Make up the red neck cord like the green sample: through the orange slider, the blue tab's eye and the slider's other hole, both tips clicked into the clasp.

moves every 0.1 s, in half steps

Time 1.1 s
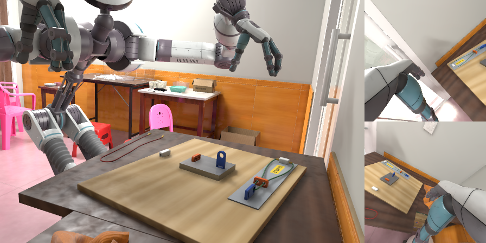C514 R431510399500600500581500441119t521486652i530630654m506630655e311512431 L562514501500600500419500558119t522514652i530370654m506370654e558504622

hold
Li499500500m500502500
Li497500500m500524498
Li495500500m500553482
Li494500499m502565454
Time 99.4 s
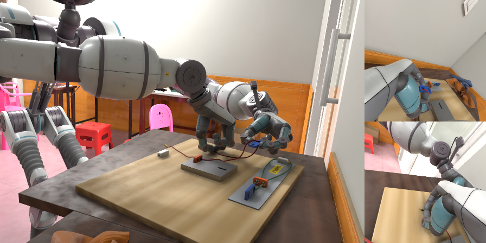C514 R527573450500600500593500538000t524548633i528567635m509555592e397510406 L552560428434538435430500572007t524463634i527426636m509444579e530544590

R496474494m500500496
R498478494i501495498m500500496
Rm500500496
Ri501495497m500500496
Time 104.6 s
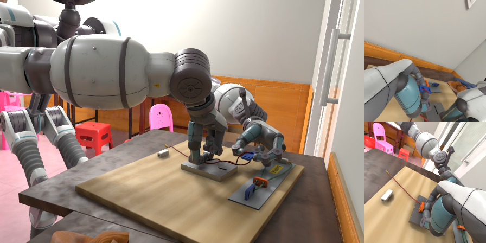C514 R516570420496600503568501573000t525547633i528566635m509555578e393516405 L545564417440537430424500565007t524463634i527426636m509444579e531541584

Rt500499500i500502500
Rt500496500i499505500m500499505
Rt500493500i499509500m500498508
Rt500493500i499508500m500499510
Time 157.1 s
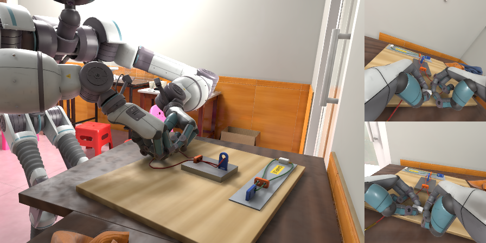C514 R488573433528592528578496437000t523548633i528566635m509556579e343523396 L495569442458556428414500551000t522455652i525428654m509444578e532538603

hold
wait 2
R500500500
R498500498 Lt508464483
R496500496
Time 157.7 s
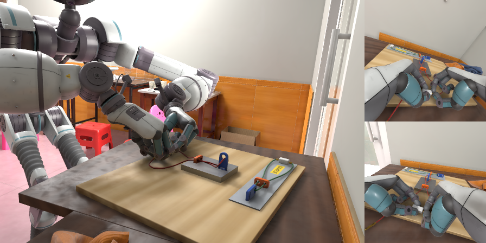C514 R488573433528592528578496437000t523548633i528566635m509556579e343523396 L494569442458556428414500551000t522455652i525428654m509444578e532538603

R498500498
Lt507467485i506534483
Rt502504499 Lt506473489i504528488m500499499
Lt506477491i504524490
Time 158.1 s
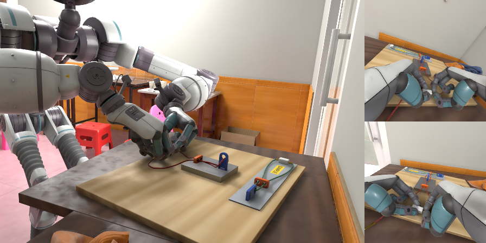C514 R488573432528592528578496437000t524548633i528566635m509556579e342523396 L494569442458556428414500551000t523456652i526427655m509444578e532538603

Rt502503499i501495497 Lt506479492i503522491
Rt500501499i500498499 Lt506475490i502526488
Rt499500500i500501500 Lt506471488i503530486m500501501
Rt499499500 Lt505472488i504529487
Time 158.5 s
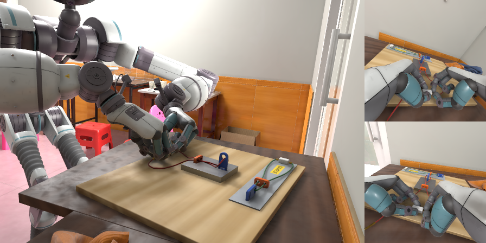C514 R488573433528592528578496437000t524547633i528567636m509556579e342523396 L494569442458556428414500551000t524456652i524428654m509444578e532538603

Ri500501500 Lt504478492i504522491m500500499
Rt500498500i500501500 Lt503485495i502515494
Rt500496500i499504500
Rt500493500i499510500m500499504 Lm500500501
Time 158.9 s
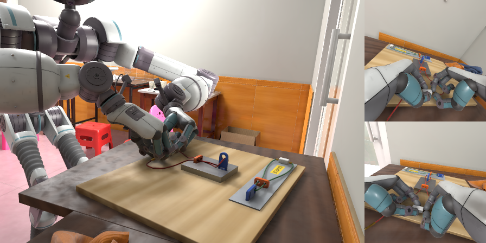C514 R488573433528592528578496437000t523544633i527570635m509556579e342523396 L494569442458556428414500551001t525457652i524427654m509444577e532538603

Rt501495500m500500507
Rt501498500i500504500m500500507
Rm500500508
Ri500499500m500499506
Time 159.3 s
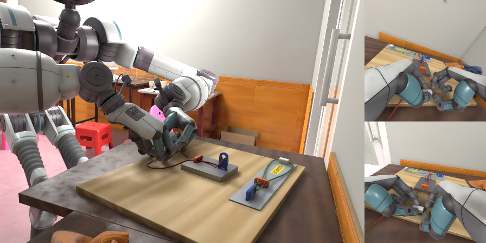C514 R488573433528592528578496437004t524541633i527576635m509555589e342523396 L494569442458556428414500551001t525457652i524427654m509444578e532538603

Rm500499505
hold
hold
Lt501484495i503516495
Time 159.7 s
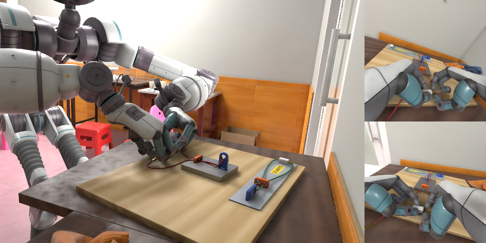C514 R488573433528592528578496437003t524541633i527576636m509554592e342523396 L494569442458556428414500551001t525457652i524427654m509444578e532538603

hold
R498500498496502504500
R494498496489504507500
R492496493483506511500
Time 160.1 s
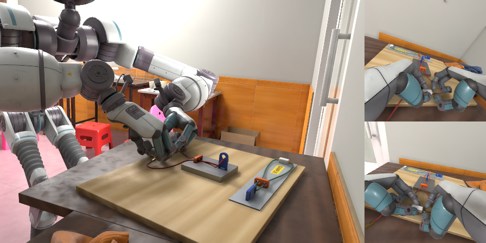C514 R487573432525594524577495436003t524541633i527576636m509554592e343522396 L494569442458556428414500551001t524457653i525427654m509444578e532538603

R491496491477508514500e532478496
R491498489475510518500
R491496489473512518500
R491496489475510518500
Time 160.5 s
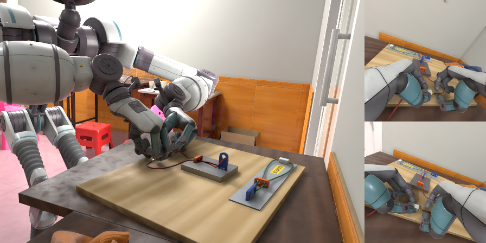C514 R484573429515599506573493432003t524541633i527576636m509554592e350518395 L494570442458556428414500551001t524457653i525427654m509444578e532538603

R491496489477510516500
R493498491481508515500
R494498496485506511500
hold
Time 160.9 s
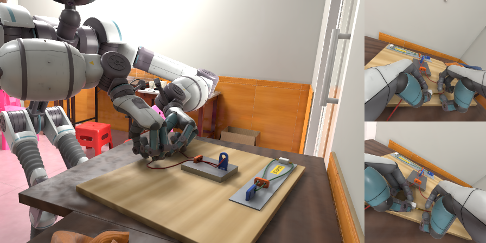C514 R483572427507600494570491429003t524541633i527576636m509554592e357516396 L494569442458556428414500551001t524457653i525427654m509444578e532538603

hold
Lt500484495i502517494
hold
hold
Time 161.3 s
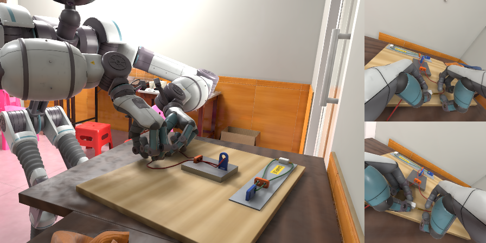C514 R483572427506600493570491429003t524541633i527576636m509554592e358516396 L494569442458556428414500551001t523457653i524428654m509444578e532538603

R504502500502494502500
R506502502506488506500e496488498
R508502503507482509500
R510500503509480509500
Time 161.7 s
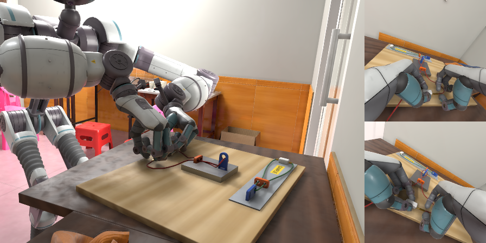C514 R484573428502600497577496436003t524541633i527576636m509554592e358514395 L494569442458556428414500551001t523457653i524428654m509444578e532538603

R508504501508486507500
R504504500504492504500
R502508502502496502500
R500510500
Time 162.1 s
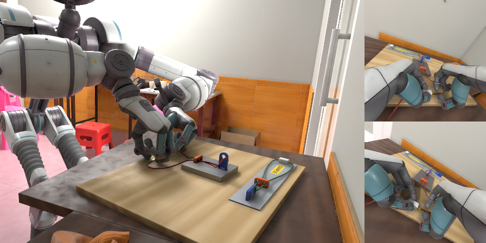C514 R484574428500600500580500440003t524541633i527576635m509554592e358514395 L494569442458556428414500551001t523457653i524428654m509444578e532538603

R500508500
hold
hold
Rt500503500i500497501
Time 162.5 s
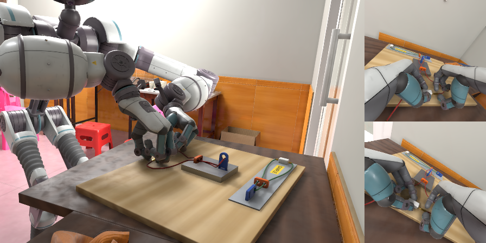C514 R485574428500600500580500440003t524541633i527575635m509554592e358514395 L494569442458556428414500551001t523457653i524428654m509444578e532538603

R498502500t500505500i500496501
Ri500496501
R498502500t500504500i501495500
Rt500503500i501495500
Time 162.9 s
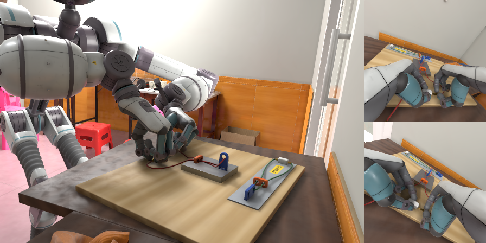C514 R484574428500600500580500440000t524546633i527569635m509554592e358514395 L494569442458556428414500551001t523457653i524428654m509444578e532538603

R500502500t500504500i501495500
Rt500504500
Rt500501499i499500500
Ri500498499
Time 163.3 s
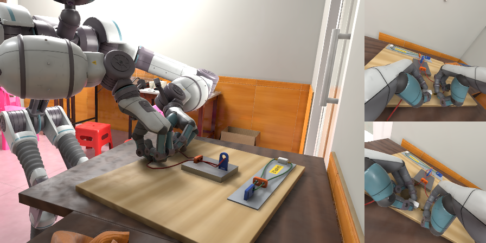C514 R484574428500600500580500440000t524548633i528567635m509554592e358514395 L494569442458556428414500551001t523457653i524428654m509444578e532538603

Rt501503498i501496498m500500497
R498496500t501505497i501495497m500499496
R496492500500504498500m500500496
R494492500499512492500m500500496
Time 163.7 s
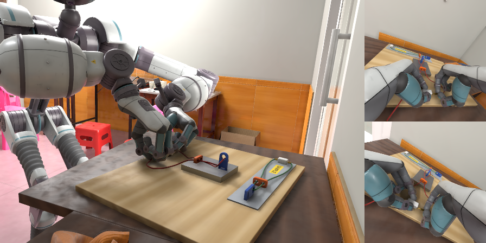C514 R484573428501600500579500439000t524548633i528566635m509554588e358514395 L494569442458556428414500551001t523457653i524428654m509444578e532538603

R494496500497518488500i501495498m500500496
R494498502497520486500m500500496e492506499
R494498502497518488500m500500496
hold
